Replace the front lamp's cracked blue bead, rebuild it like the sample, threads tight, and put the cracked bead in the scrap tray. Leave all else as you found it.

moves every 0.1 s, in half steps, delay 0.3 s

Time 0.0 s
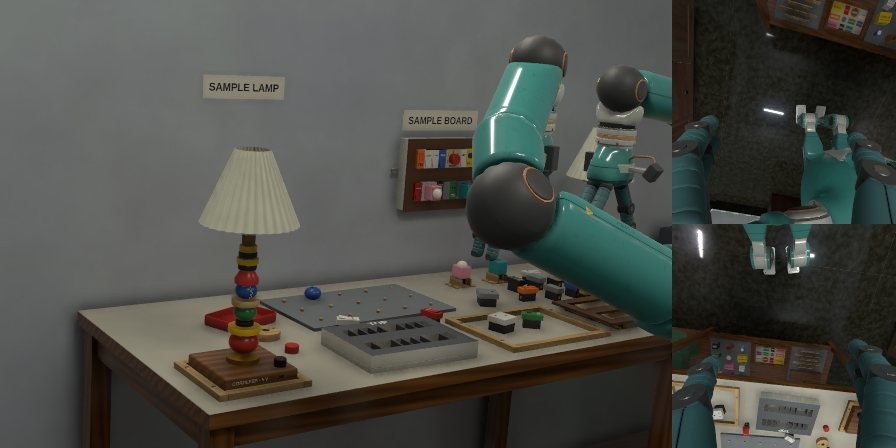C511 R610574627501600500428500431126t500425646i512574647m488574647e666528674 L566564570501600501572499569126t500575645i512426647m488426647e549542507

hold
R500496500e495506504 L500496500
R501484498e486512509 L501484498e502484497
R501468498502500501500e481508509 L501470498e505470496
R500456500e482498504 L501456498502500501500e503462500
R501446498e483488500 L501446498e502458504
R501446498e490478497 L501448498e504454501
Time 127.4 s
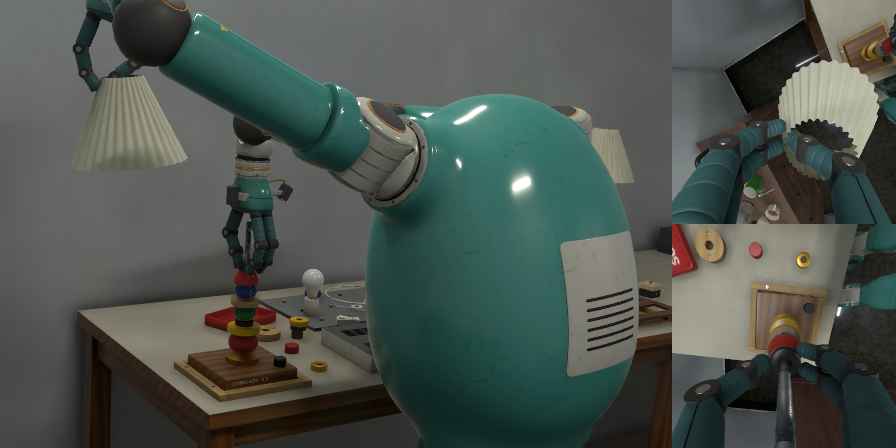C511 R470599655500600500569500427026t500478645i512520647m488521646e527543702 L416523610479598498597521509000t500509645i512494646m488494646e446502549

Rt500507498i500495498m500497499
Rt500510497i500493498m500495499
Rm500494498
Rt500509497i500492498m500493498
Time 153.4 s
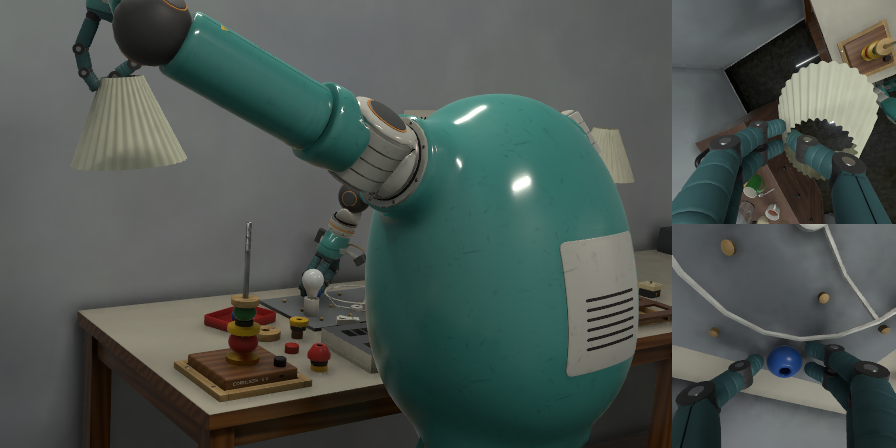C511 R500643778471595514456500410042t500470646i512529647m488529647e580567735 L416523610479598498597521509000t500509645i512494647m488494646e446502549

Rt500506500m500495500
Rt500506500i500494500m500495500
Rt500501500i500494500m500495500
Ri500494500m500499500
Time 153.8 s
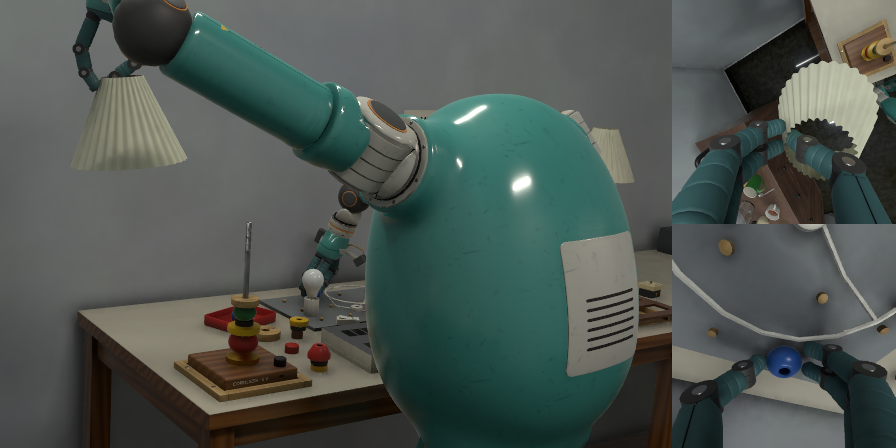C511 R500643778471595514456499410035t500474646i512527647m488525647e580567735 L416523610479598498597521509000t500509645i512494647m488494646e446502549

Ri500493499
Ri500493499
Ri500493499
Rt500504499i500498499m500497499
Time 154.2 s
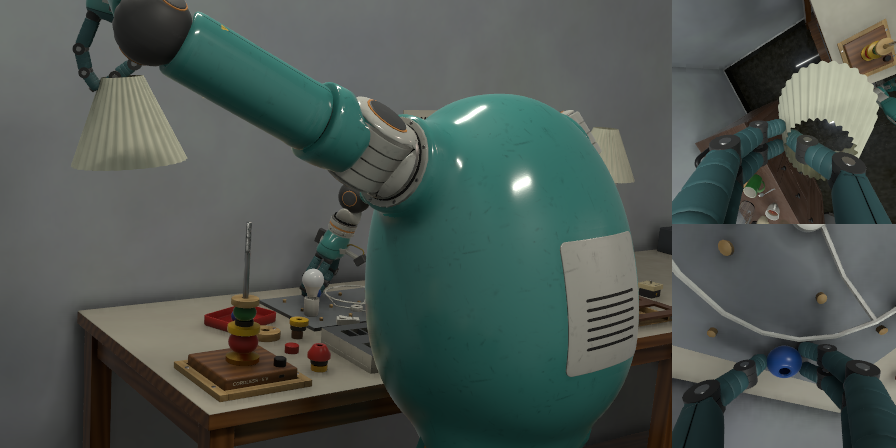C511 R500643778471595514456499410031t500474646i512522647m488523647e580567735 L417523610479598498597521509000t500509645i512494647m488494646e446502549

Rt500508498i500496499m500495499
Rt500511497i500494498m500493498
Rt500511497i500493498m500493498
hold
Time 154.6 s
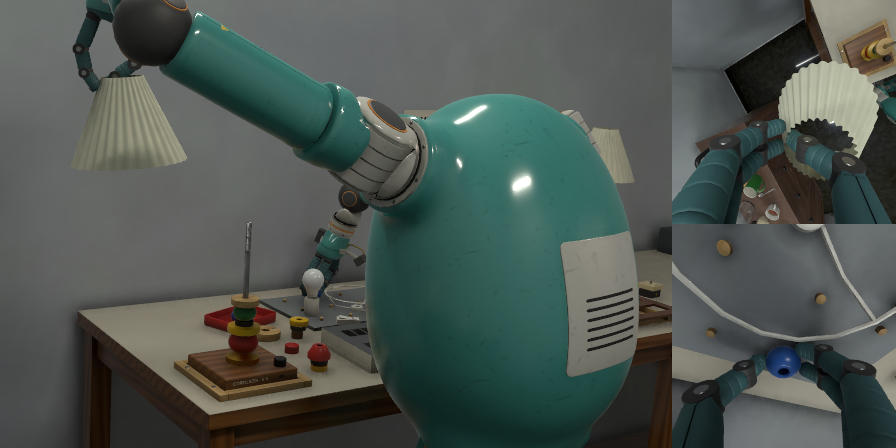C511 R500643778471595514456500410030t500474646i512520647m488522647e580567735 L417523610479598498597521509000t500509645i512494647m488494646e446502549

Rm500493498
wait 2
R500490500
R500476500
R500456500
R502442501e514464515
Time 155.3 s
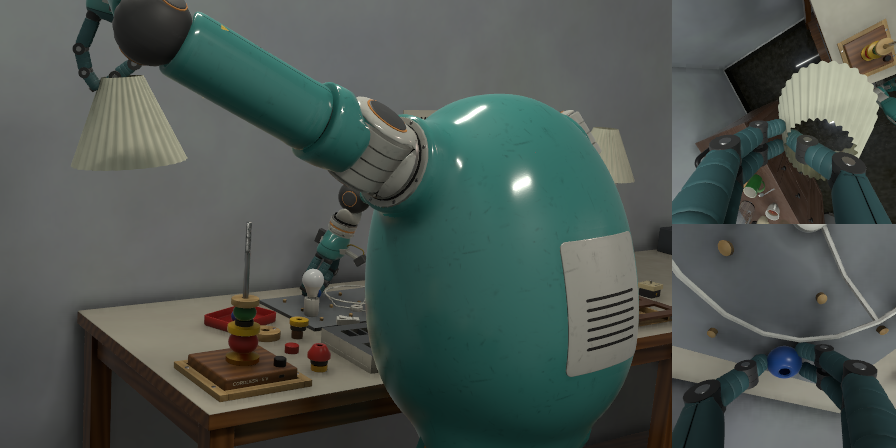C511 R500643778471595514456500410028t500476646i512520647m488522647e580567735 L417523610479598498597521509000t500509645i512494647m488494646e446502549

R500426497
R498420489
R493422475500498500500
R491438458500492500500
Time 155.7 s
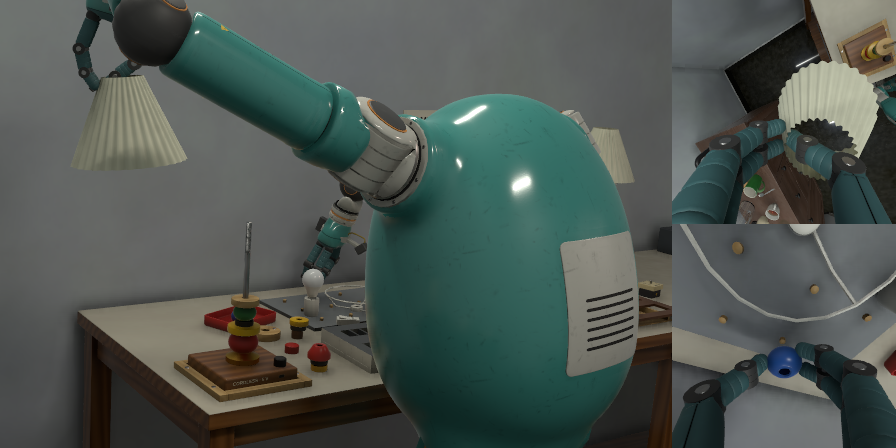C511 R500637778471594514456500410028t500476646i512520647m488522647e583562737 L416523610479598498597521509000t500509645i512494647m488494646e446502549

R489458452500484500500
R488468449500476500500
R484464431500470500500
R480456413500466500500
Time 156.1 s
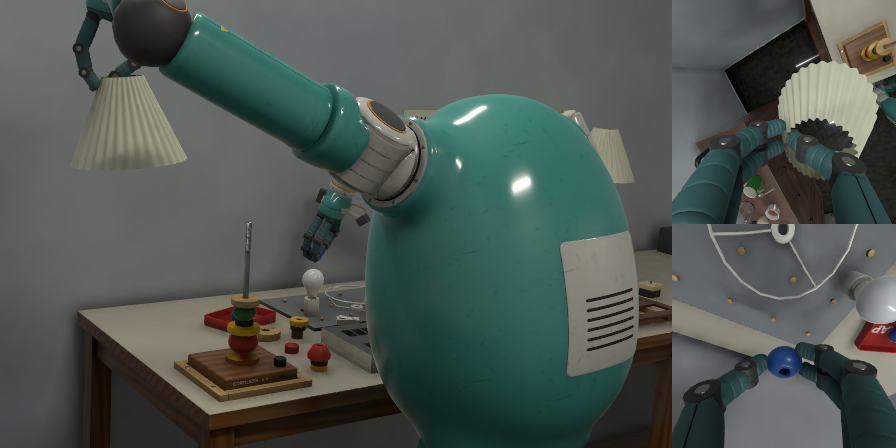C511 R499619773470594514458500409028t500476646i512520647m488522647e586555740 L417523610479598498597521509000t500509645i512494647m488494646e446503549

R475450402498466499500
R475448397498464499500e484474501
R474448394500462500500e478472499
R476448395500464500500
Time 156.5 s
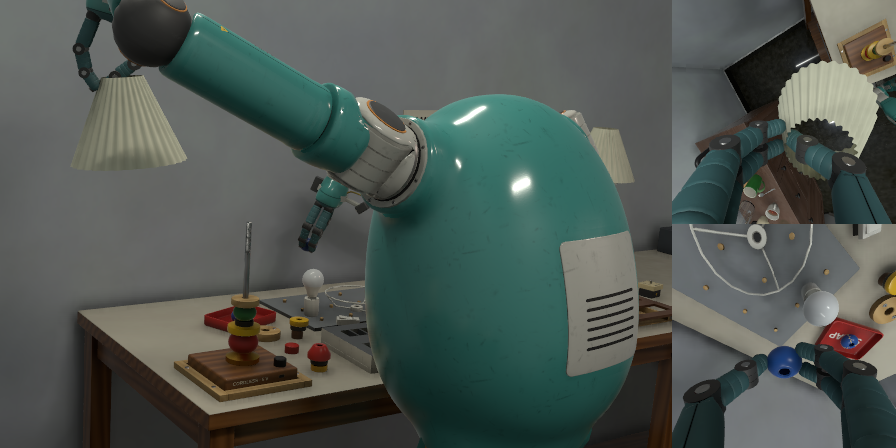C511 R496611758468594508478500402028t500476646i512520647m488522647e588552741 L417523610479598498597521509000t500509645i512494647m488494646e446503549

R475446392500464500500
R474448394498462499500 Li500507497m500504498
R474448394498464499500
R473448395500464500500
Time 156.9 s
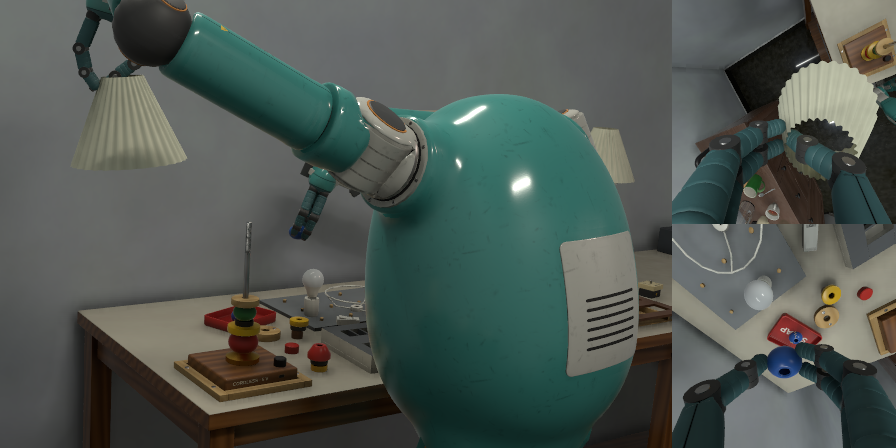C511 R490599735467594499505500400028t500476646i512520647m488522647e583546740 L417523610479598498597521509000t500509645i512494647m488494646e446502549

R474446394500464500500
R474446394500464500500
R475450397500464500500
R476454405500464500500e439470472
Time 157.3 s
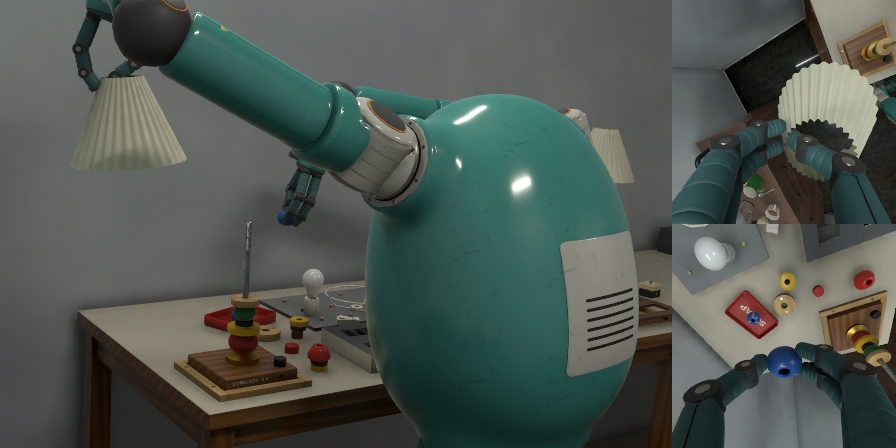C511 R484588712469594490532500405028t500476646i512520647m488522647e573542738 L416523610479598498597521509000t500509645i512494646m488494646e446502549

R482462424500466500500
R485470439500468500500
R484474441498480499500
R483478432498490499500
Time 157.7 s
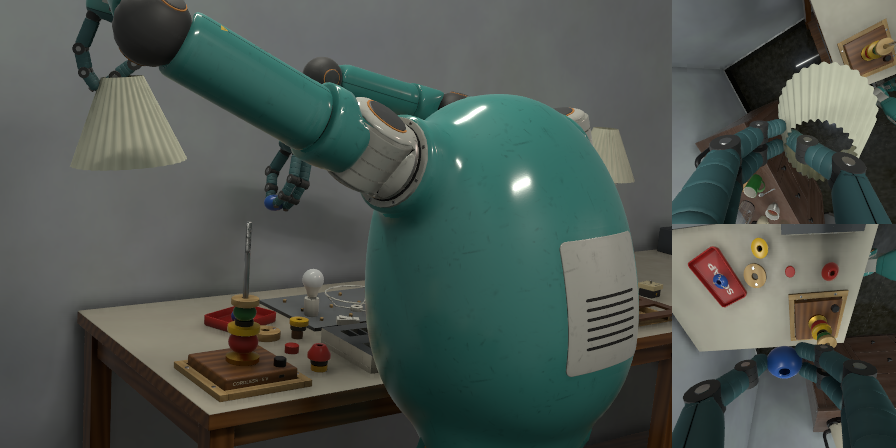C511 R479576689473595482556501417028t500476646i512520647m488522647e560537733 L416523610479598498597521509000t500509645i512494646m488494646e446503549

R481482419
R480486410
R479494417
R483504432
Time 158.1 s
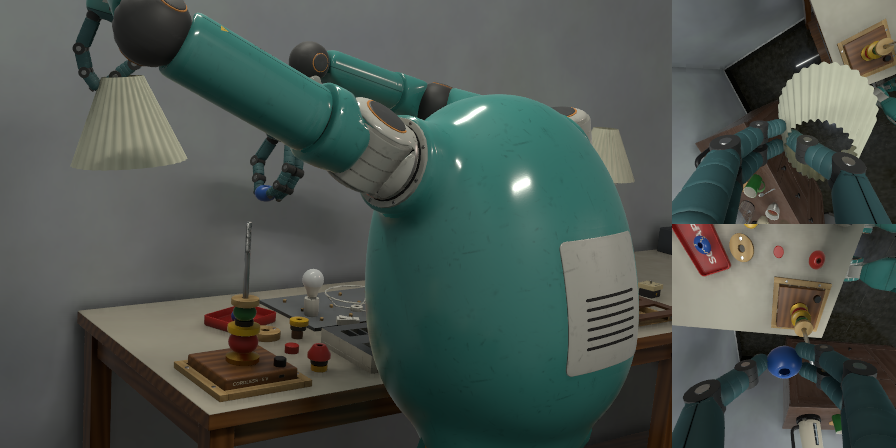C511 R475571675477595477569500428028t500476646i512520647m488522647e550533727 L417523610479598498597521509000t500509645i512494646m488494646e446503549

R491520461
R496532485
R500532497
R500522500
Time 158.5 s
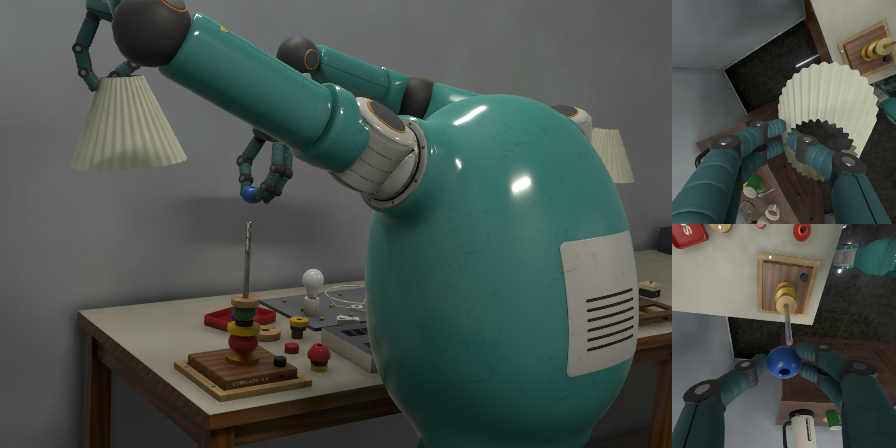C511 R471569658477595477569500428028t500476646i512520647m488522647e540531718 L416523610479598498597521509000t500509645i512494646m488494646e446503549

R500510500
hold
hold
hold
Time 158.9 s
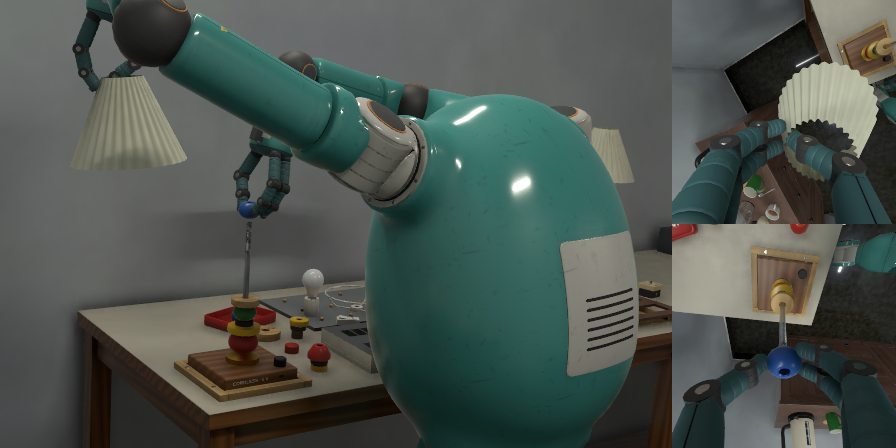C511 R471575656477595477569500428028t500476646i512520647m488522647e539534717 L417523610479598498597521509000t500509645i512494646m488494646e446503549

R500502500
R500504500
R500506500
hold
R500504500
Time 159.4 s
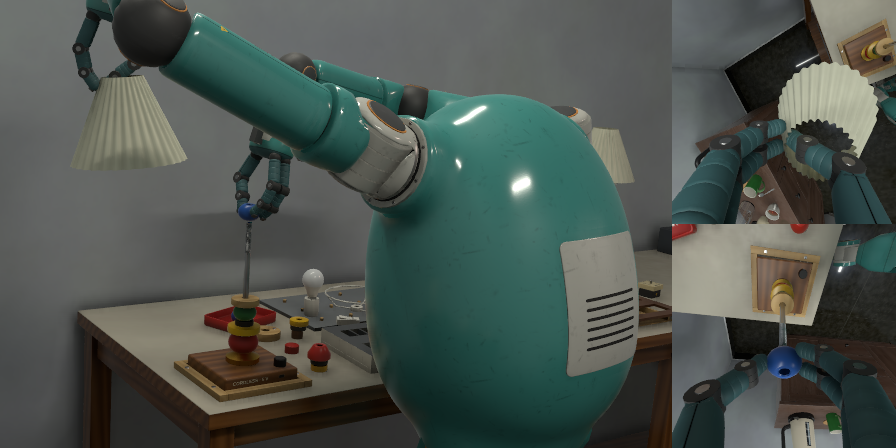C511 R470576655477595477569500428028t500476646i512520647m488522647e539535717 L416523610479598498597521509000t500509645i512494646m488494646e446503549

R500504500
R500506500
Re502494501
R501506498
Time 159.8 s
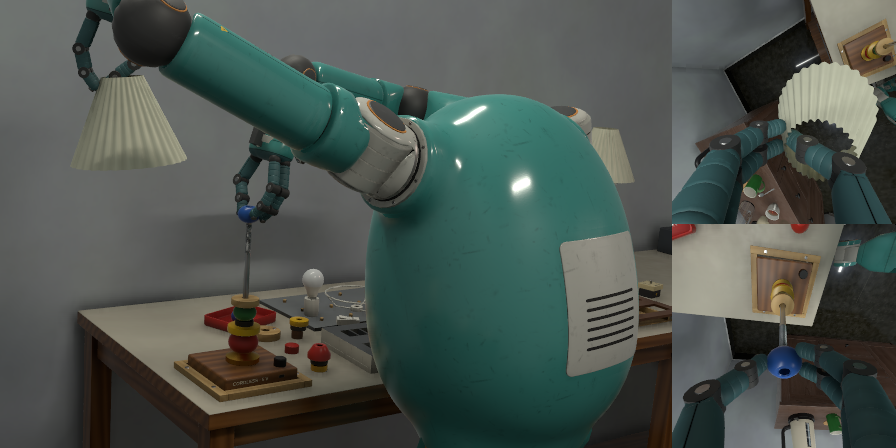C511 R470577656477595477569500428028t500476646i512520647m488522647e539535717 L416523610479598498597521509000t500509645i512494646m488494646e446503549

R500500500
hold
hold
hold
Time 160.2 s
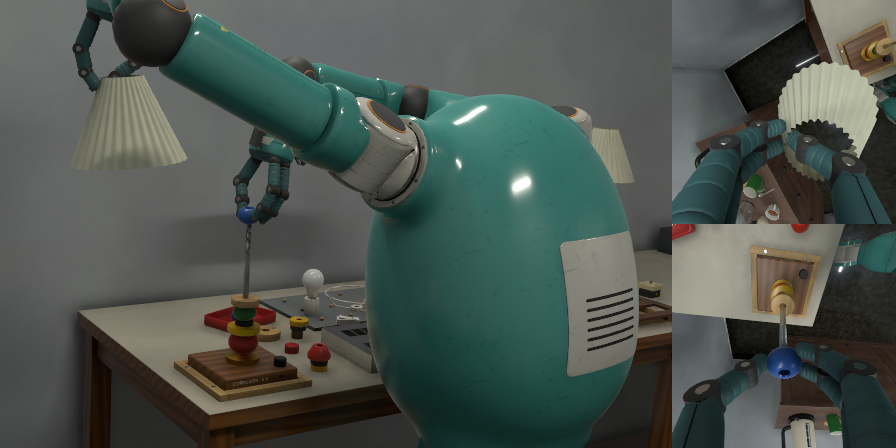C511 R470577656476594477569500428027t500476646i512519647m488522647e539535717 L417523610479598498597521509000t500509645i512494646m488494646e446503549

hold
hold
R501502498
hold
hold
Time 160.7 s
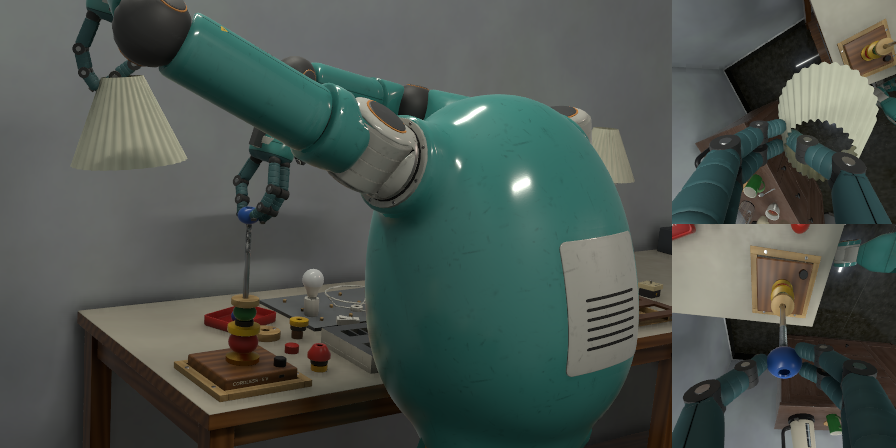C511 R470577656477595477569500428027t500476646i512519647m488522647e539535717 L417523610479598498597521509000t500509645i512494646m488494646e446503549

hold
R500500500
R500496500
R502494501
R500496503
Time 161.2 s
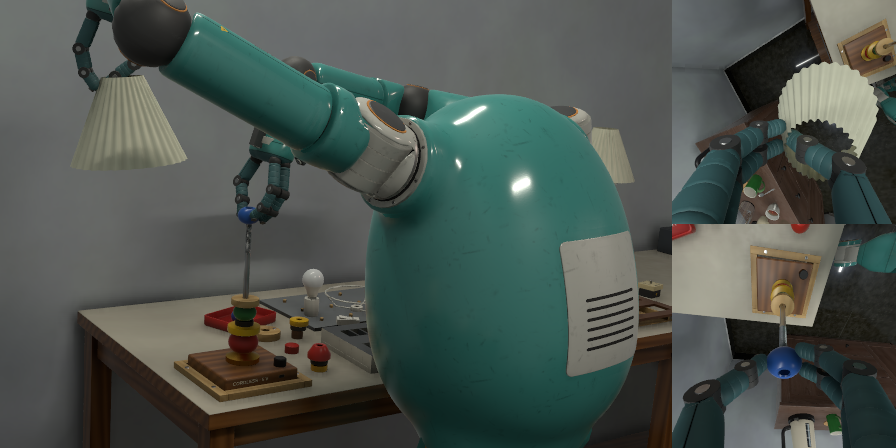C511 R471577656476595477569500428027t500476646i512519647m488522647e539535717 L416523610479598498597521509000t500509645i512494646m488494646e446503549

hold
R499502502
R500504500
R500504500
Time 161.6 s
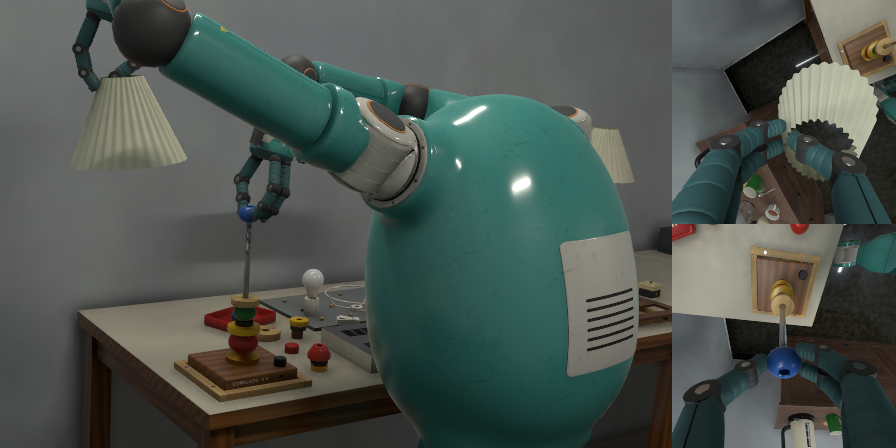C511 R471576656477595477569500428027t500476646i512519647m488522647e539534718 L417523610479598498597521509000t500509645i512494646m488494646e446503549

R500504500
R500504500
R500504500
R500504500
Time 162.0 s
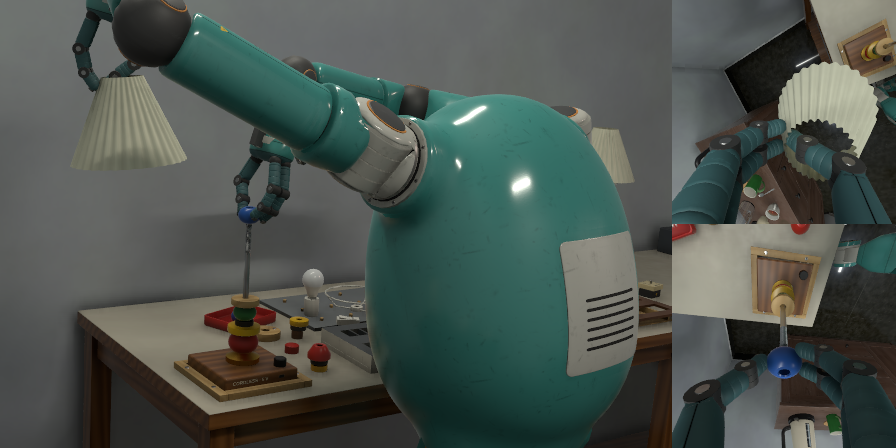C511 R471577656477595477569500428027t500476646i512519647m488522647e539535718 L416523610479598498597521509000t500509645i512494646m488494646e446503549

R500504500
R500504500
hold
hold
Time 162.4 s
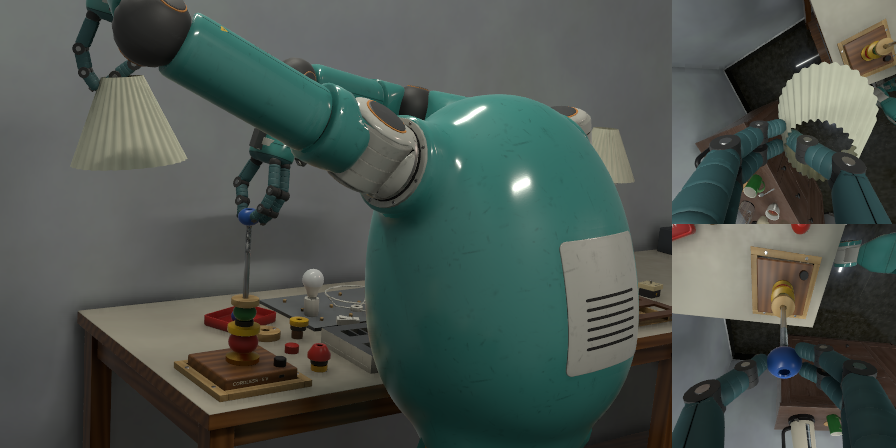C511 R471578656477595477569500428027t500476646i512519647m488522647e539535718 L416523610479598498597521509000t500509645i512494646m488494646e446503549

hold
R500516500
R500532500
R500544500
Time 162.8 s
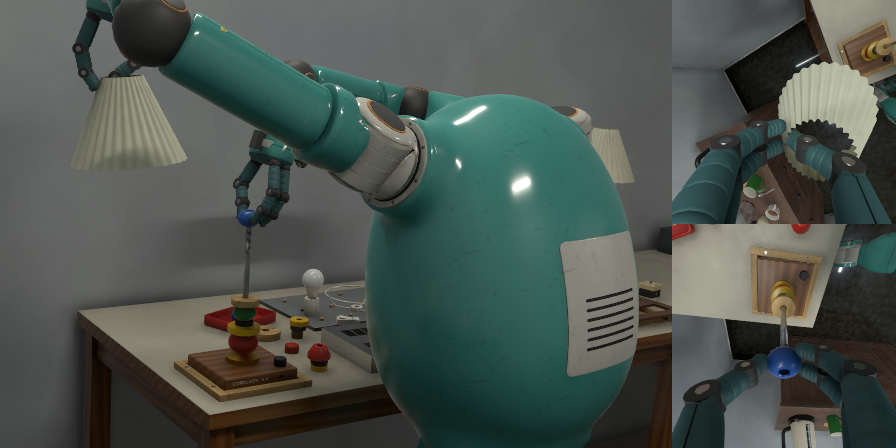C511 R471578656477595477569500428027t500476646i512519647m488522647e539536718 L416523610479598498597521509000t500509645i512494646m488494646e446503549

R500546500m500492497
R500548500
R500548500
R500548500
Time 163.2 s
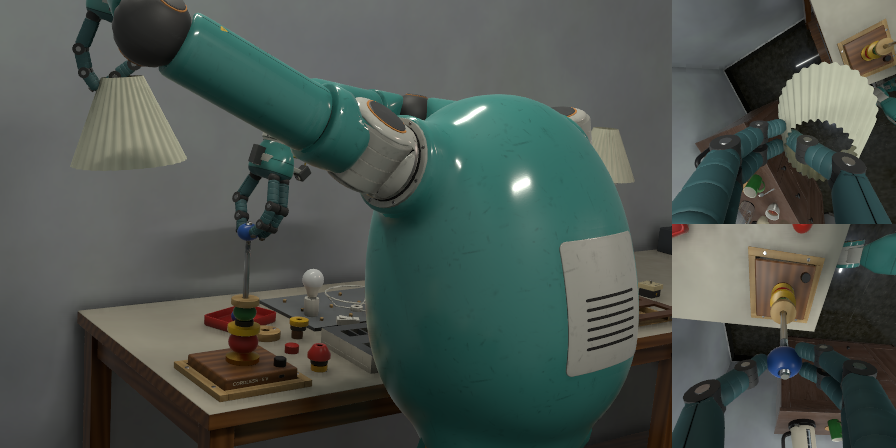C511 R471586656477595477569500428027t500476646i512519647m488522647e539539718 L416523610479598498597521509000t500509645i512494646m488494646e446503549

R500550500
R500550500
R500546500
R500544500
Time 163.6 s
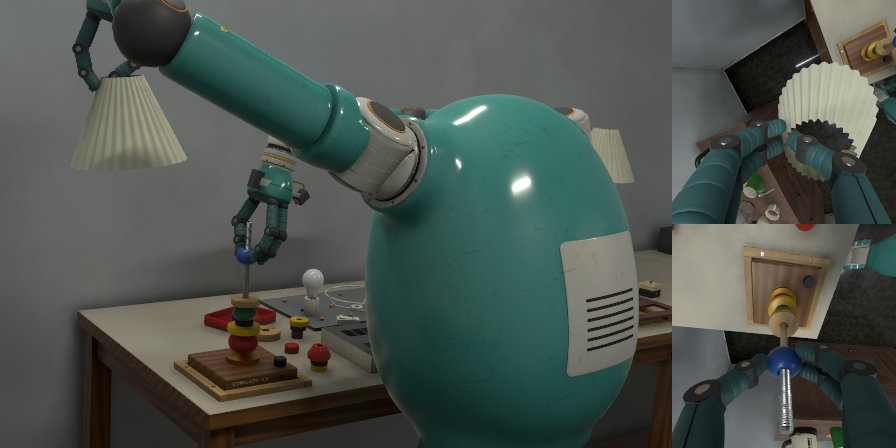C511 R471596656477595477569500428027t500476646i512519647m488522646e540545718 L417523610479598498597521509000t500509645i512494646m488494646e446503549

R500538500
R499528502
R499518502t500507498i500495499m500494499
R500510500t500502500i500498500m500498500
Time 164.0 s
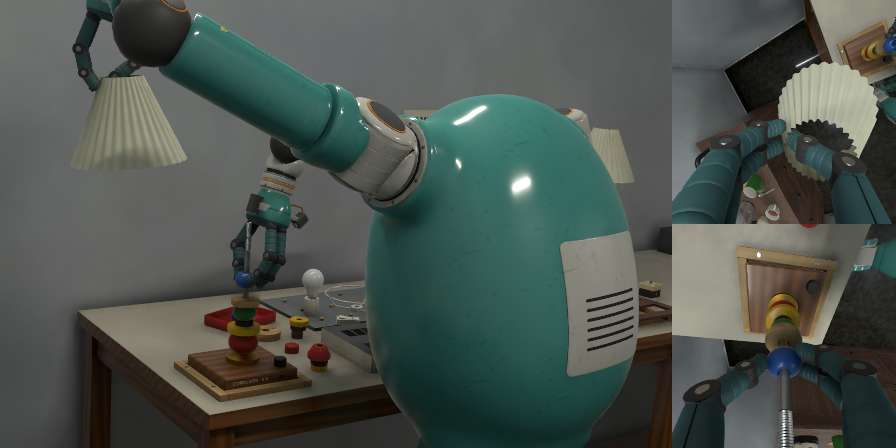C511 R471606656477595477569500428027t500476646i512519647m488522646e540551718 L417523610479598498597521509000t500509645i512494646m488494646e446503549

Rt500499500i500501500m500501500
Rt500498500i500502500m500502500
Rt500497500i500503500m500503500
Rt500496500i500504500m500504500
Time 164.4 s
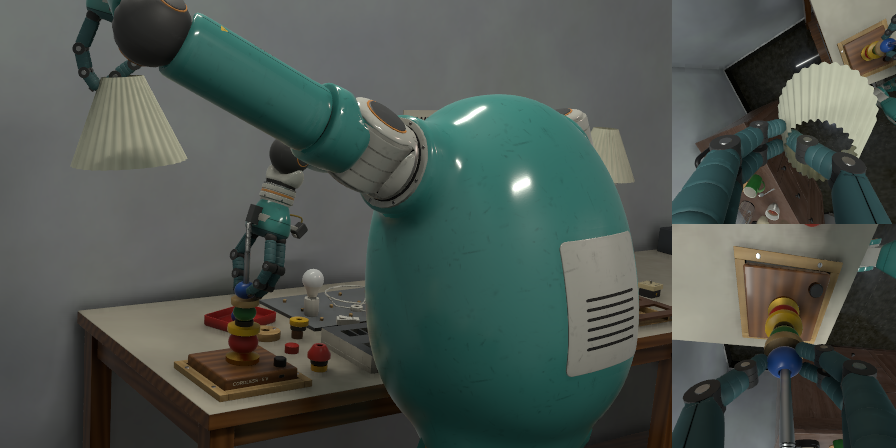C511 R471610656477595477569500428029t500475646i512520647m488523646e541554718 L417523610479598498597521509000t500509645i512494646m488494646e446503549

Rt500495500i500508500m500506500
Rt500497500m500503500
Rm500502500
hold
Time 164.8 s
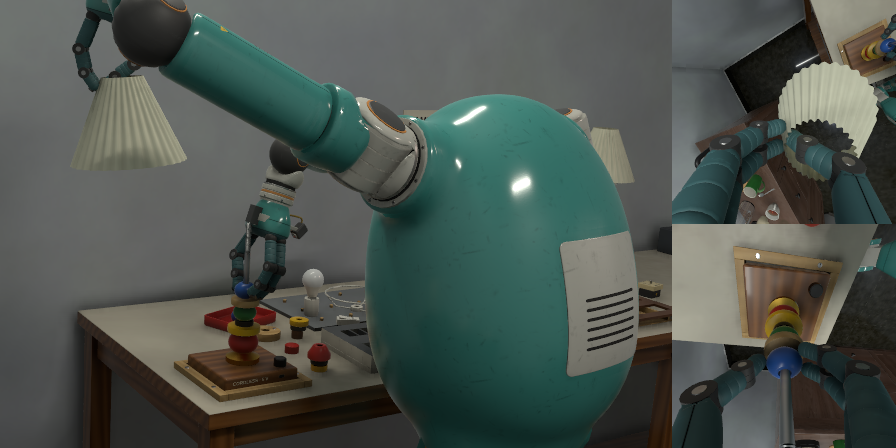C511 R471610656477595477569500428034t500473646i512523647m488525647e541554718 L416523610479598498597521509000t500509645i512494646m488494646e446503549

hold
hold
R502482501
R505466504
R519464519
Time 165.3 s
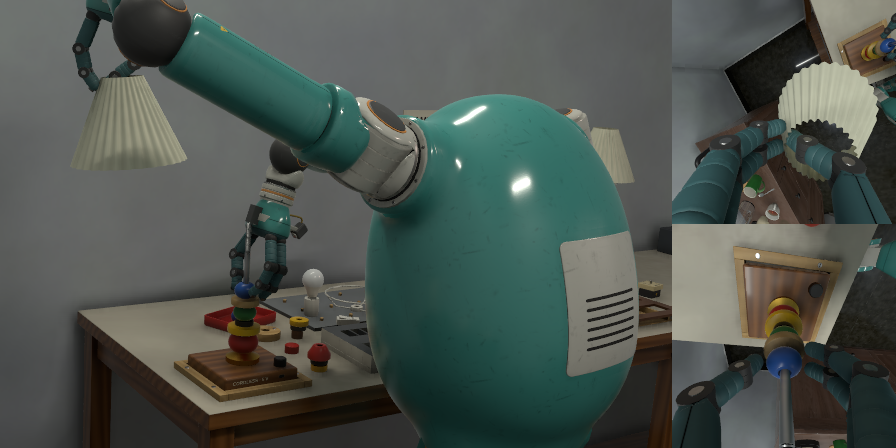C511 R471610656477595477569500428042t500470646i512529647m488529647e541554718 L416523610479598498597521509000t500509645i512494646m488494646e446503549

R537474535
R555490546
R567512550500502500500t500498499i500502499m500502500
R574542538500510500500
